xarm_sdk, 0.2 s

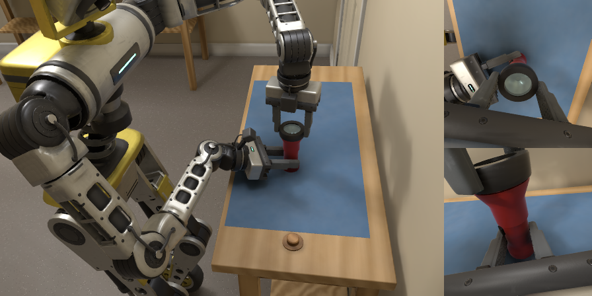R 422 124 30, 87 43 -26, 44 -90 0, 34. L 421 123 123, 0 0 -100, 99 -10 0, 58. Base. Camera 519 -628 725, -26 71 -65, 96 27 -8
right.set_servo_cartesian([421.7, 124.0, 29.8, -179.9, -75.0, 26.2])
right.set_gripper_position(266)
left.set_servo_cartesian([421.3, 122.9, 123.1, 179.9, 0.1, 84.2])
left.set_gripper_position(452)
base.move(0.0, 0.0, 0.0)

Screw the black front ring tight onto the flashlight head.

right.set_servo_cartesian([421.7, 124.0, 29.8, -180.0, -74.8, 26.2])
right.set_gripper_position(0)
left.set_servo_cartesian([422.2, 123.4, 122.1, 179.9, 0.1, 56.7])
left.set_gripper_position(374)
base.move(-0.1, 0.0, 0.0)
